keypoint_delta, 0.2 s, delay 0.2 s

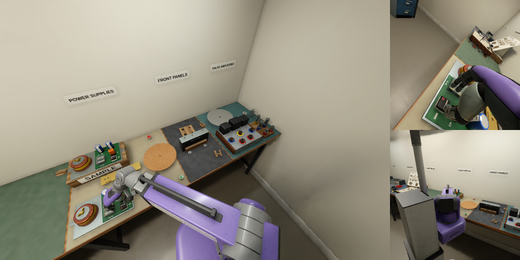R -396 757 194, 0 100 0, -87 0 -48, 40, tips 15 20 122, 24 75 123, 5 75 123, -9 30 75, -18 31 66. Base. Camera 836, 0 72 70, 100 0 0

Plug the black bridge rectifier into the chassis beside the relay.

R465438433496500496504500501t500501500i500499500m501500500r500501503l500501505 B500500500
